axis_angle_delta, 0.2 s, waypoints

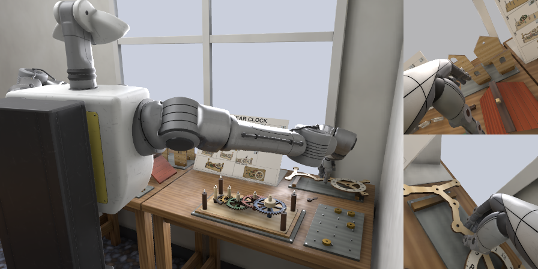R 736 -607 40, 0 0 -100, 97 26 0, 9, tips 17 39 133, 25 64 135, 7 64 135, -11 44 64. L 649 201 190, 0 0 -100, -100 0 0, 104, tips 9 10 133, 25 -112 135, 6 -113 135, -11 -113 131. Base. Camera -565 -525 607, 90 32 -29, 33 -94 -2

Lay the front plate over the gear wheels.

right position: 0.1 0.0 0.3; gripper: 0.0; thumb: 0.2 2.5 -1.1; index: -0.2 -1.3 -0.5; middle: -0.1 -1.3 -0.6; ring: 0.0 0.1 -0.2
left position: 0.0 0.0 0.0; rotation: -0.99 -0.12 0.01 0.1
base: 0.0 0.0 0.0
